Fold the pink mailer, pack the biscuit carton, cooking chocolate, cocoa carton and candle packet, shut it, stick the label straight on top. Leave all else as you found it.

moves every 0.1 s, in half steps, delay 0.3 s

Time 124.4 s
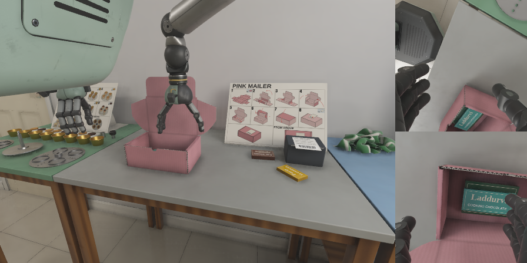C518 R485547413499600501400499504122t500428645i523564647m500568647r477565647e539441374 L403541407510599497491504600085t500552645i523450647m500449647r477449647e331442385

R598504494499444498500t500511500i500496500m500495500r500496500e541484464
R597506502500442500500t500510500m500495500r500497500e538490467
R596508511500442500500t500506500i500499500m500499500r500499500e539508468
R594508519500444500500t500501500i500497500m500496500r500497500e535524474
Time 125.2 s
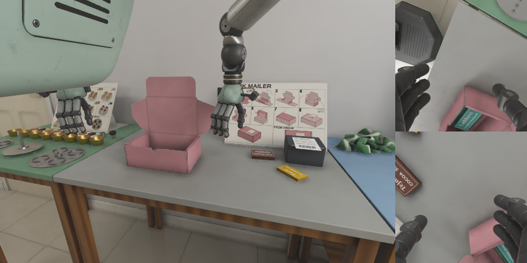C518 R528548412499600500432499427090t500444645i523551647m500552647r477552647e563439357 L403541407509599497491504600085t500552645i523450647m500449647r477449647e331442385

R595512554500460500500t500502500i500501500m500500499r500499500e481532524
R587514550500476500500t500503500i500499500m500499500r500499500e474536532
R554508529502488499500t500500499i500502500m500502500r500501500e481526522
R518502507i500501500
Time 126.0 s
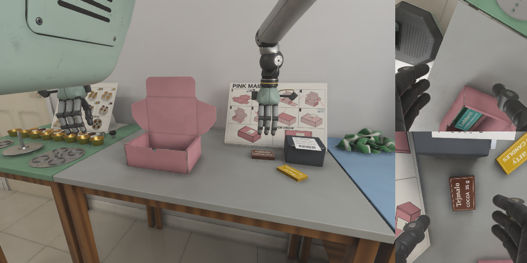C518 R561553430499600500478500402084t500448645i523550647m500550646r477550647e561450360 L403541407509600497491504600085t500552645i523450647m500449647r477449647e331442385

R498556494t500505500i500498500m500497500r500498500
R498566494500498500500t500501500m500498500r500499500
R499564496t500501500i500499500m500499500r500498500
R499564496t500506500i500496500m500497500r500496500
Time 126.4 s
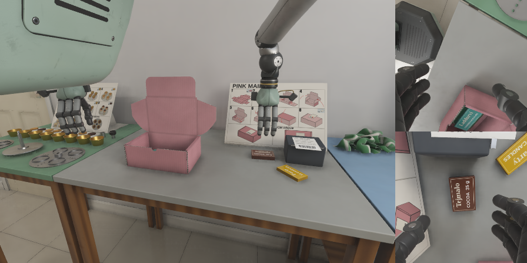C518 R561555429500600500478500402083t500448645i523550647m500550646r477550647e561451361 L403541407510599497491504600085t500552645i523450647m500449647r477449647e331442385

R499562496t500500501i500499500m500498500r500498500
R499552498t500501500i500499500
R499538498t500506500i500496500m500496500r500496500
R500524497t500499500i500499500m500499500r500499500
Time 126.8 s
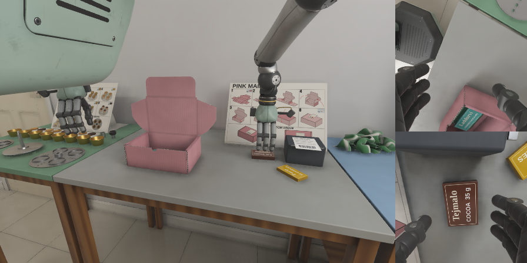C518 R560572429500600500479500402077t500452645i523547647m500547646r477547646e557462364 L403541407509600497491504600085t500552645i523450647m500449647r477449647e331442385

R500514497t500499500m500501500r500501500
R499508498m500502500r500502500
R499510496t500499500i500501500
hold
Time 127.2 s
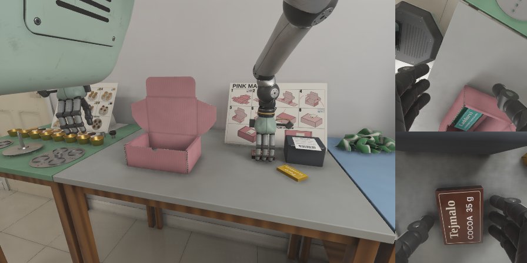C518 R560580429500600500479500402073t500453645i523546646m500545646r477545646e555467365 L403541407509599497491504600085t500552645i523450647m500449647r477449647e331442385

hold
R499508496t500503500i500496501m500496501r500496501
R499506496t500507500i500492501m500492501r500492501
R499504496t500510500i500489500m500489500r500489500
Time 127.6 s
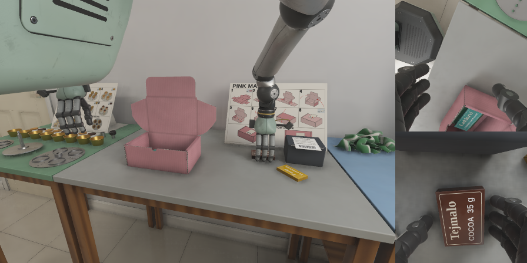C518 R560580429500600500479499402076t500452645i523546646m500545646r477546646e554467365 L403541407510599497491504600085t500552645i523450647m500449647r477449647e331442385

Rt500511500i500488500m500488500r500488500
R500504500t500511500i500488500m500488500r500488500
R500502500t500512500i500489500m500489500r500489500
Rt500502500i500499500m500499500r500499500
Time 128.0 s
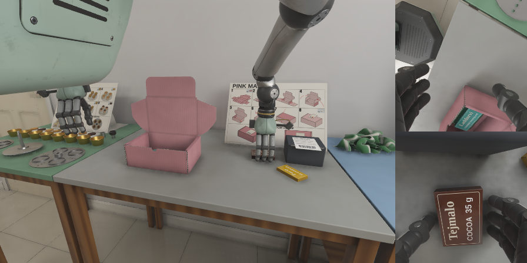C518 R560580428500600499479499402063t500458645i523540647m500540647r477540647e554467365 L403541407510599497491504600085t500552645i523450647m500449647r477449647e331442385

Rt500508498i500498499m500497499r500497499
Rt500513497i500495499m500494499r500495499
Rt500514497i500494499m500493499r500493499
Rt500514497i500491499m500490499r500491499
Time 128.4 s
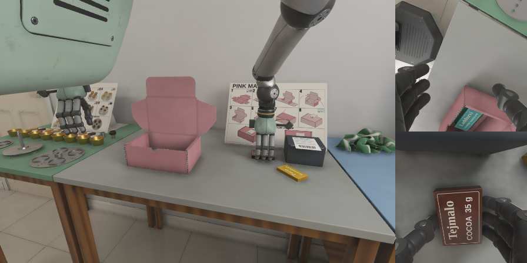C518 R560579429500600499479499402055t500462646i523535647m500535647r477535647e554467365 L403541407510599497491504600085t500552645i523450647m500449647r477449647e331442385

Rt500514497r500490499
R500502497
R500494497i500491499
R500486497
R500472497
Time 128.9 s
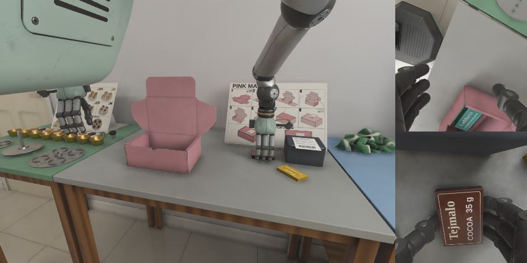C518 R560580429500600500479500402053t500464645i523535646m500535646r477535646e554467365 L403541407510599497491504600085t500552645i523450647m500449647r477449647e331442385

R494460492
R465456474500502500500
R434458452500508500500
R422458443500526500500
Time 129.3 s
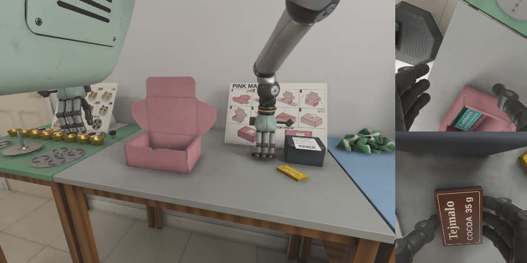C518 R560575428500600500479500402053t500464645i523534647m500534647r477534647e557463363 L403541407509599497491504600085t500552645i523450647m500449647r477449647e331442385

R424456442500542500500e528476474
R426456445500550500500
R424456449500552503500
R422456456500552503500
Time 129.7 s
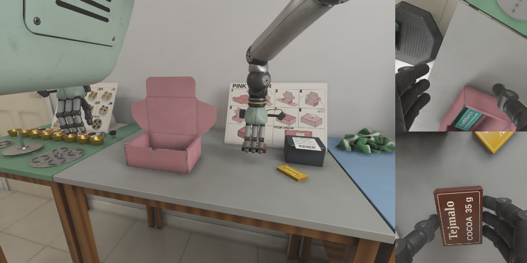C518 R547567419500600501466501406053t500464645i523534647m500534647r477534647e564458357 L403541407510599497491504600085t500552645i523450647m500449647r477449647e331442385

R420460463498554501500
R417466472498554501500
R413472480498552501500e471494532
R411474492498552501500e454476545
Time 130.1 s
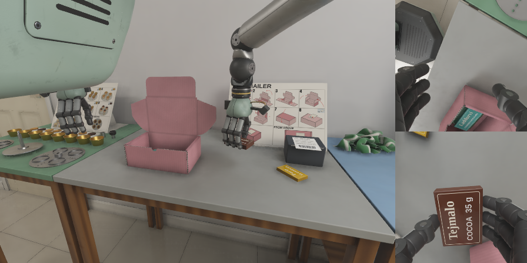C518 R530557408500600501432501426053t500464645i523534647m500534647r477534647e569454353 L403541407509600497491504600085t500552645i523450647m500449647r477449647e331442385

R408478501500554500500e446462551
R406484508500554500500e435474554
R406488515500552503500e433484550
R405492524500552503500e420490553
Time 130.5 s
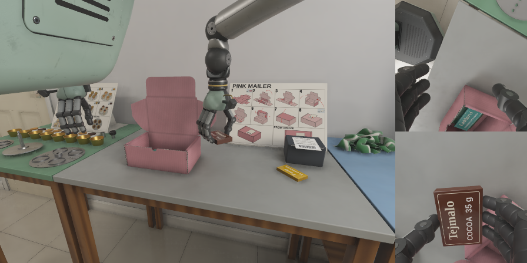C518 R511551405500600500409500459053t500464645i523534647m500534647r477534647e563452359 L403541407509599497491504600085t500552645i523450647m500449647r477449647e331442385

R406496528500552500500e416500551
R404500532501552502500e416514545
R404502535501548502500e408506541
R404506532501532502500e402500536
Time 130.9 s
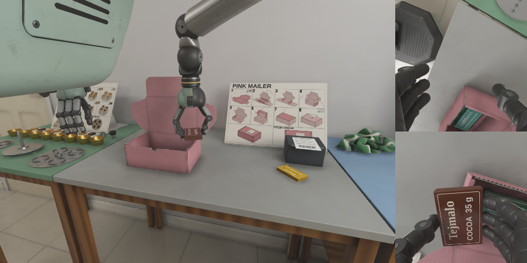C518 R490549410500600500400500498053t500464645i523534647m500534647r477534647e548447370 L403541407509600497491504600085t500552645i523450647m500449647r477449647e331442385

R409504528501514502500
R446502515
R484500502
hold
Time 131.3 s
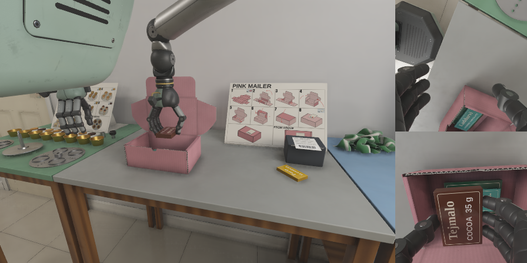C518 R466551418500600500404500528053t500464645i523534647m500534647r477534647e522448380 L403541407510599497491504600085t500552645i523450647m500449647r477449647e331443385

hold
hold
R500498497500502500500
R502504506
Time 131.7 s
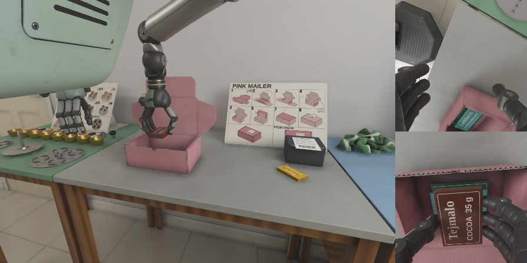C518 R464551419500600500404500528053t500464645i523534647m500534647r477534647e521449381 L403541407509600497491504600085t500552645i523450647m500449647r477449647e331442385

R508518521
R510534523
R507548510
R503552500
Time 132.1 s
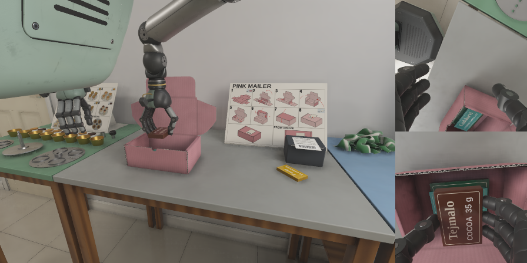C518 R464552420500600500404500528053t500464645i523534647m500534647r477534647e520449381 L403541407510599497491504600085t500552645i523450647m500449647r477449647e331443385

R500554497
R500548497
R502536499
R503524498
